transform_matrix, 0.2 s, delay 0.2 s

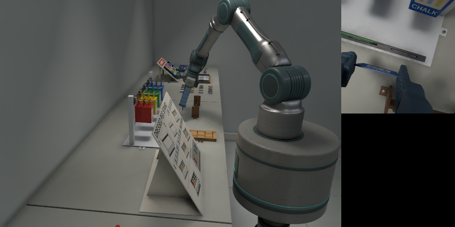R 496 -488 91, 28 5 -96, 16 -99 0, 69. Base. Camera 127 1090 611, 25 -90 -34, -96 -27 1
matrix: 0.947 0.159 0.280 0.496 0.151 -0.987 0.047 -0.488 0.284 -0.002 -0.959 0.091; gripper: 0.069
base: 0.000 0.000 0.000

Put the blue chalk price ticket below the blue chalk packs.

matrix: 0.945 0.157 0.287 0.528 0.152 -0.988 0.040 -0.524 0.290 0.006 -0.957 0.080; gripper: 0.065
